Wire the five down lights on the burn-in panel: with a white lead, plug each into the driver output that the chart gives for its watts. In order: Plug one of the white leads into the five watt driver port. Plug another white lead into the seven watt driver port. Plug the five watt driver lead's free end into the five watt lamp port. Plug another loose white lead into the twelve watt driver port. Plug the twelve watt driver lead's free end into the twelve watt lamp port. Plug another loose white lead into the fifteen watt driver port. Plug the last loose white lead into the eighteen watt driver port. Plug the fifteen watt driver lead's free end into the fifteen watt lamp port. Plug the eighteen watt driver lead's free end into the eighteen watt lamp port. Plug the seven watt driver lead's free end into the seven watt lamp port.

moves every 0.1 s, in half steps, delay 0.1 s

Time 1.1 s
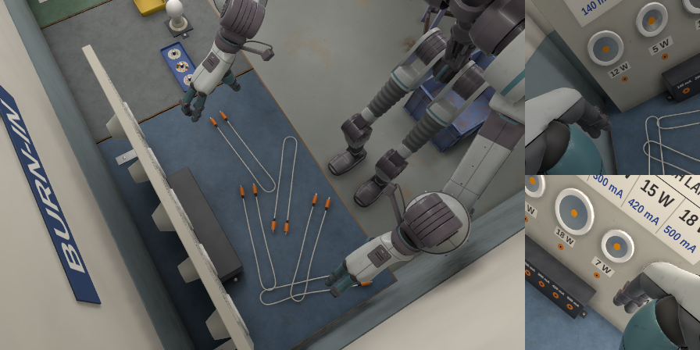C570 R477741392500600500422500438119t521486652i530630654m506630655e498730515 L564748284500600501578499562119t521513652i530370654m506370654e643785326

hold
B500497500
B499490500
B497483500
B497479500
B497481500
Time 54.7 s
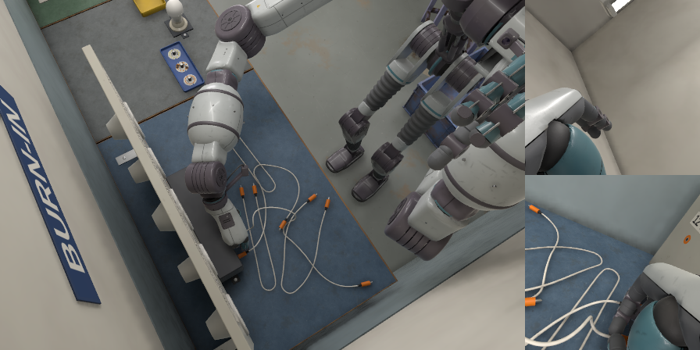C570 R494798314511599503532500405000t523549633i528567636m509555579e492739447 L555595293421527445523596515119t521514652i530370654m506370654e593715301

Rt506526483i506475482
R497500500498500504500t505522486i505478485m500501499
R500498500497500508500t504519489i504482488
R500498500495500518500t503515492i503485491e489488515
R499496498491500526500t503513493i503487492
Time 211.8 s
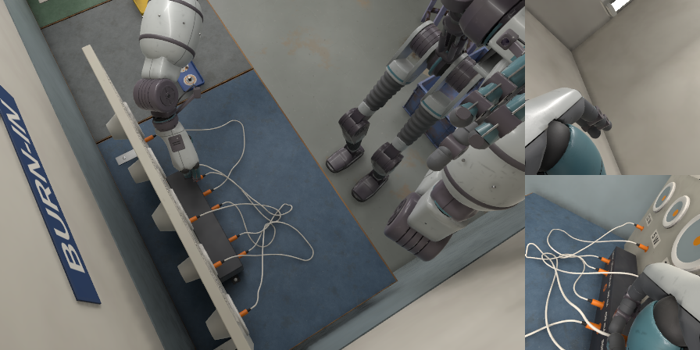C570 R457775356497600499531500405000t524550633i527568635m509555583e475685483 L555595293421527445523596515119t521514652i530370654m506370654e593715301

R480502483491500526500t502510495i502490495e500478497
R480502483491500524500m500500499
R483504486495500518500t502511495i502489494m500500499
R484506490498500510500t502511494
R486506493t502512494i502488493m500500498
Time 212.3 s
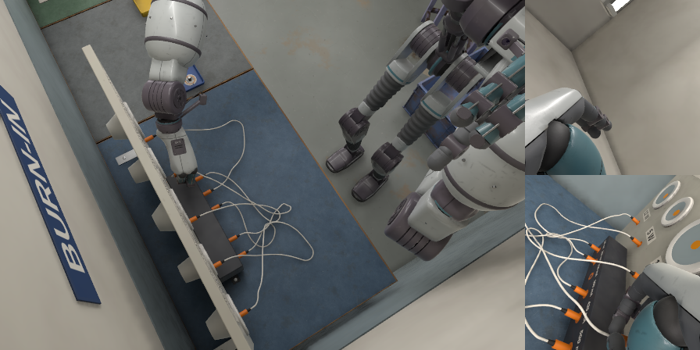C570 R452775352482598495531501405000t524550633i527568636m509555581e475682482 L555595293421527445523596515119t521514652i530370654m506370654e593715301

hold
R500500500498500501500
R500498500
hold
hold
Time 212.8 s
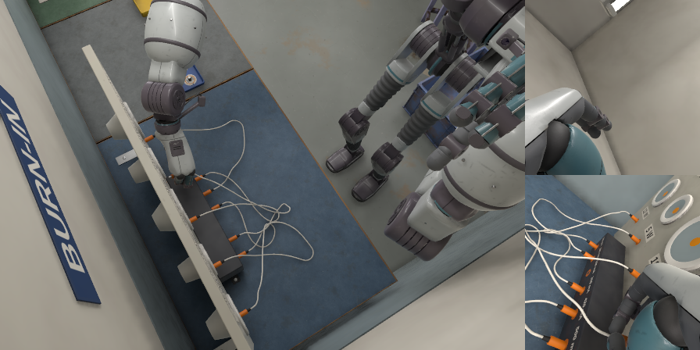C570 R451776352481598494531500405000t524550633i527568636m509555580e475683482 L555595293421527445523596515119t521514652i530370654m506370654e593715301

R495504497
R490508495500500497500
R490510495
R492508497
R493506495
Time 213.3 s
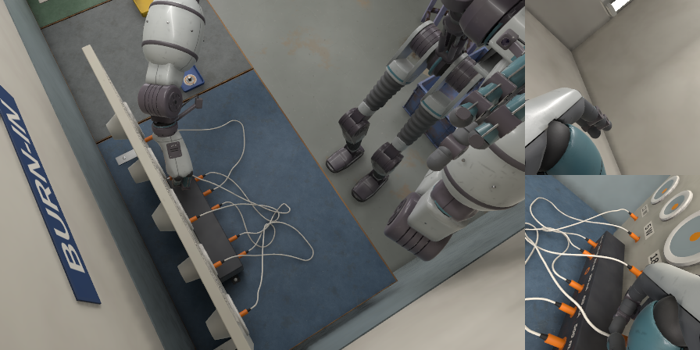C570 R450777351483598494531500405000t524550633i527568636m509555580e475685480 L555595293421528445523596515119t521514652i530370654m506370654e593715301

R493502495
R496500498
hold
Rt502515492i503485491m500501499
Rt503518490i504483489
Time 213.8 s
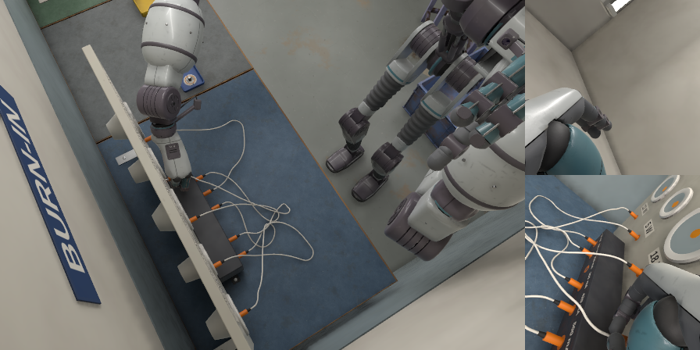C570 R449778351483598494531500405000t524550633i527568636m509556579e475685480 L555595293421527445523596515119t521514652i530370654m506370654e593715301

Rt503519489i504481488
Rt503516491i503484490m500500499
R500496500t502513493i503487492
R498490501500500503500
R498484501498500504500t501511494i501489493
R498482501498500507500t500508496i498492496
R496482501498500507500e501478507
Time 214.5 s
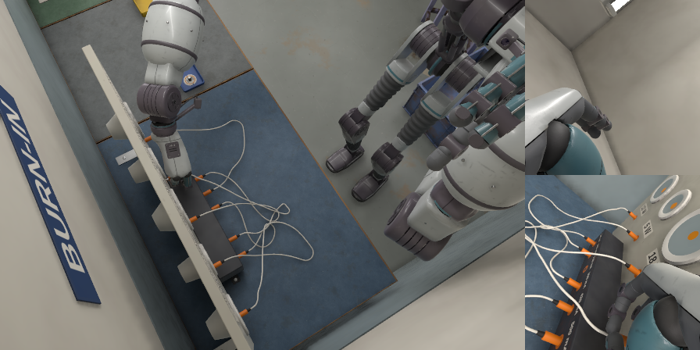C570 R449776351480598494531500405000t524550634i528568636m509556578e475684481 L555595293421527445523596515119t521514652i530370654m506370654e593715301

R494484500t502509495i502490494
Rt501510495
Ri501490494
R496498498498500501500
hold
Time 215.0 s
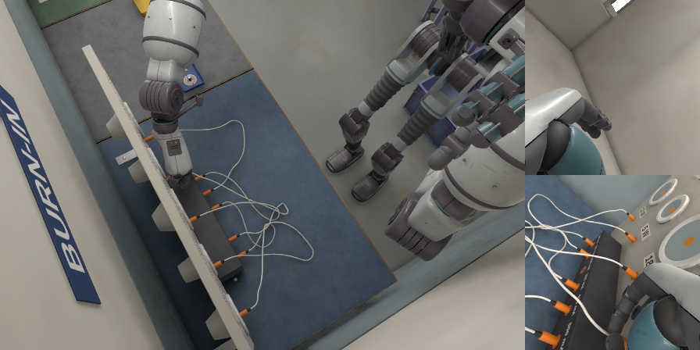C570 R449774351479597493531500405000t524550634i528569637m509556578e475681481 L555595293421527445523596515119t521514652i530370654m506370654e593715301

hold
R489496496t502512494i502488493m500500501
R486496496t503520488i504481487m500499503
R485496495t505527481i506474480m500499502
R483496493
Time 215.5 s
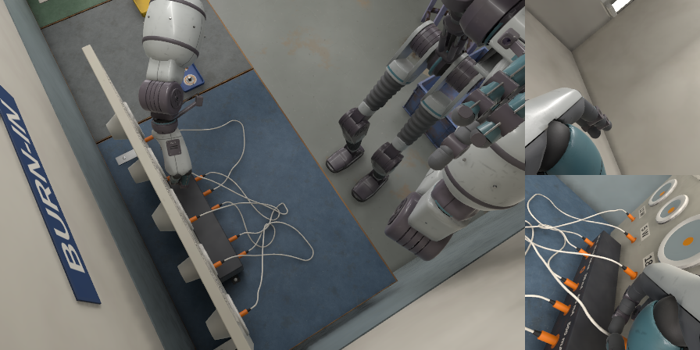C570 R448774351478597493531500405000t524550634i527568636m509555580e475682481 L555595293421527445523596515119t521514652i530370654m506370654e593715301

R481496490m500500499
R480494489
hold
hold
R495496497500500500500
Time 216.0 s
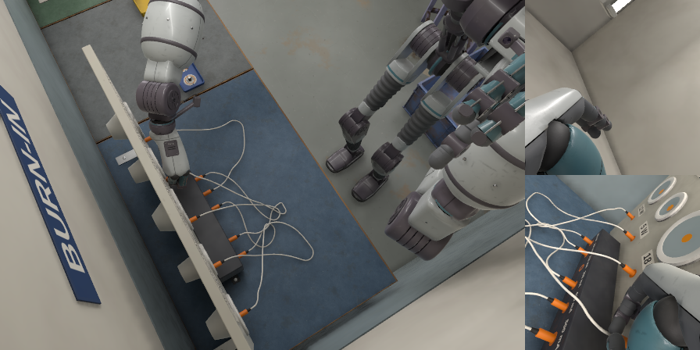C570 R447774351479597493531500405000t524550633i527568636m509555579e475683480 L555595293421527445523596515119t521514652i530370654m506370654e593715301

R501500502t505527482i506475481m500501499
R504500502t503519488i504482487m500500502
R503498500500500500500t501504496i501496495m500499508
R503496500t500492500i499507499m500500510
Rt501490500i499509499m500500508
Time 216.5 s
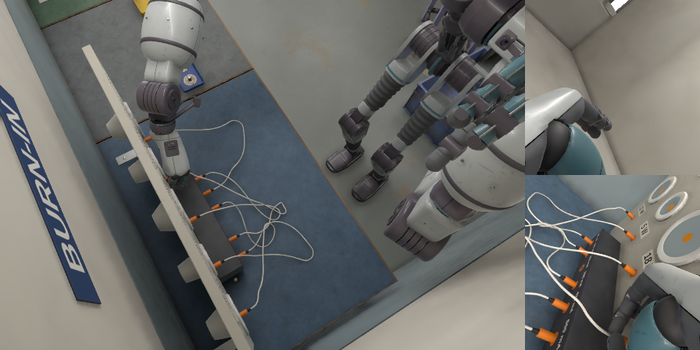C570 R447774351479598493531500405000t523549633i527569636m509555584e475683481 L554595293421528445523596515119t521514652i530370654m506370654e593715301

Rt501490501i499508500m500500503
Rt500495500i499503500m500500503
Rt500499500m500499504
Rt500501500i500499500
hold
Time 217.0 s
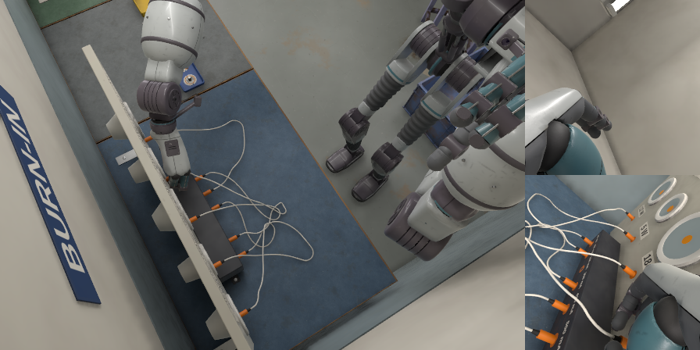C570 R448774351479597493531500405006t524540633i526577635m509554592e475682481 L555595293421528445523596515119t521514652i530370654m506370654e593715301

R498500501
hold
hold
hold
R507492505t500496500i500504500
R515482511t500492500i499507500
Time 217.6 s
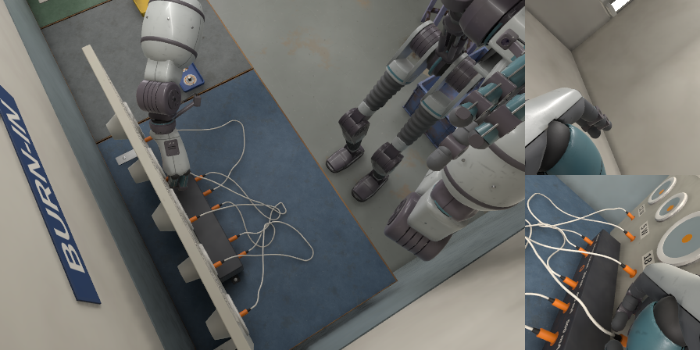C570 R448774351479598493531500405005t524540633i526577635m509554593e475682482 L555595293421528445523596515119t521514652i530370654m506370654e593715301

R531470529t500489502i499510500e503468537
R549468547t500490501i499509500e505462551
R566468567t500494500i499506500e510458576
R575474583e515466590
R574480594e520476602
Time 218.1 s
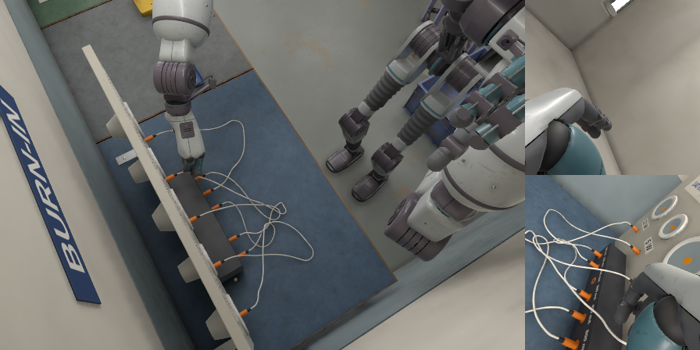C570 R463766368478597493531500405023t524528633i525589635m509554593e477673498 L555595293421527446523596515119t521514652i530370654m506370654e593715301

R571486600e524486601
R564490604e531496611
R555488606e538504616
R541492608e542514612
R523490602e545516604
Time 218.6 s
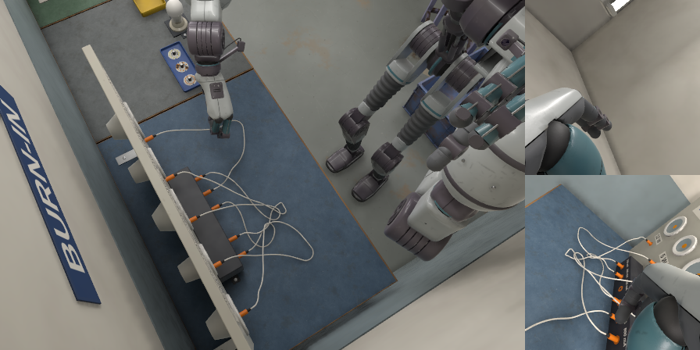C570 R478763395478597492531500405023t524528633i525589635m509554593e486672527 L555595293421527446523596515119t521514652i530370654m506370654e593715301

R506488585
R493482562
R499486538
R506490519
R505494506
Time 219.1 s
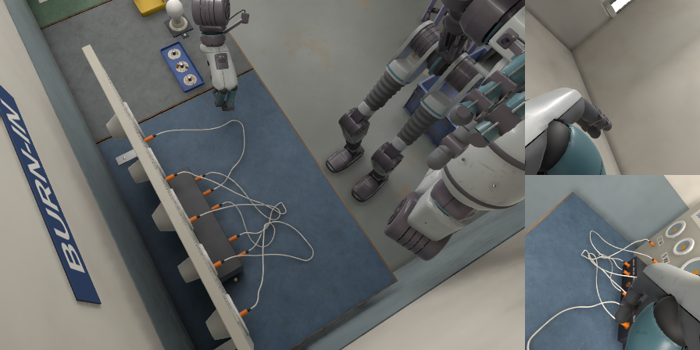C570 R479759407479597493531500405023t524528633i525589635m509554593e494676542 L555595293421527445523596515119t521514652i530370654m506370654e593715301

hold
hold
hold
hold
hold
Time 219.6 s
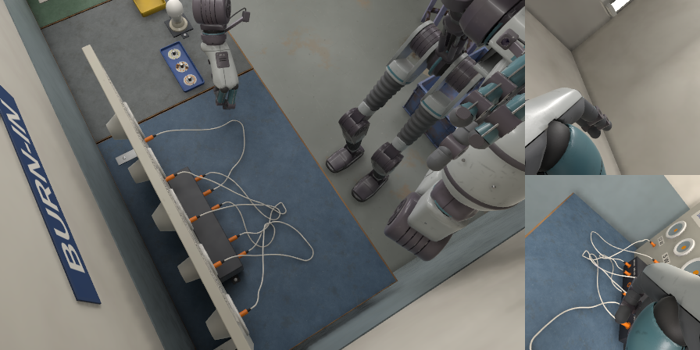C570 R479759407479598493531500405023t524528633i525589635m509554593e494676542 L555595293421527445523596515119t521514652i530370654m506370654e593715301

hold
hold
hold
hold
hold
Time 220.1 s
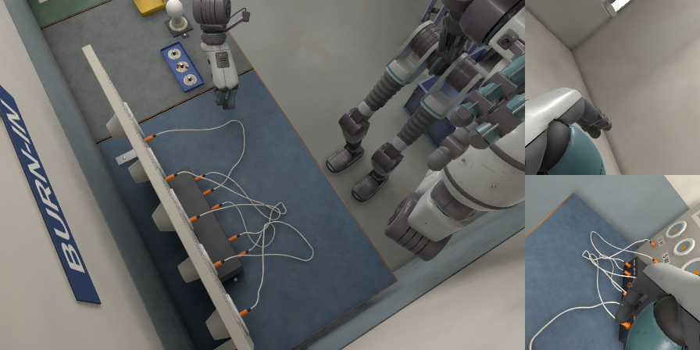C570 R479759407479598493531500405023t524528633i525589635m509554593e494676542 L555595293421527445523596515119t521514652i530370654m506370654e593715301

done
